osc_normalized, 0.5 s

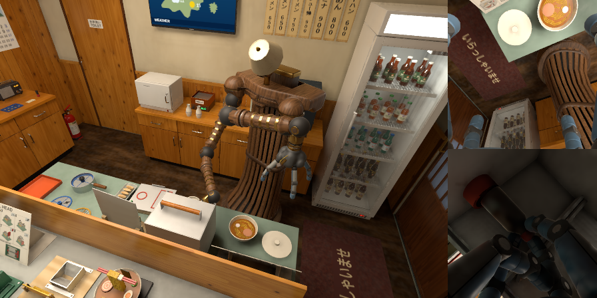R 871 72 103, 88 -31 -36, 32 -17 93, 0, tips 0 34 121, 17 1 183, 0 24 180, -17 2 183. L 485 521 543, -1 0 -100, 77 -64 0, 195, tips 0 110 179, 110 0 179, 0 -110 179, -110 0 179. Base. Camera 1279 912 1319, -56 -58 -60, -74 68 3

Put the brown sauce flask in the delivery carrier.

[-0.027, -0.011, -0.005, 0.000, 0.000, 0.000, 1.00, 0.000, 0.000, 0.000, 0.000, 0.000, 0.000, 0.000, 0.000, 0.000, 0.000, 0.000, 0.000, 0.000, 0.000, 0.000, 0.000, 0.000, 0.000, -1.00, 0.000, 0.000, 0.000, 0.000, 0.000, 0.000, 0.000, 0.000, 0.000, 0.000, 0.000, 0.000, 0.000, 0.000, 0.000]
